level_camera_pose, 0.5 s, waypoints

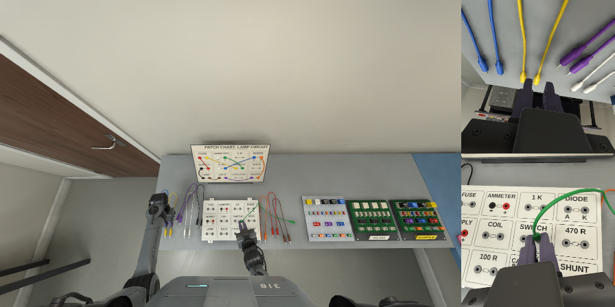R 61 929 -55, -17 76 63, 97 0 26, 10. L -353 967 -61, 0 82 -58, 100 0 1, 19. Base. Head 0 69. Camera 1016, 0 93 36, 100 0 0
R515732236483576563597500526010 L412742235500582442600500501019 B500500500 E500500

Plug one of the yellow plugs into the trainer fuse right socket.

R516732236483576563597500526000 B501501500
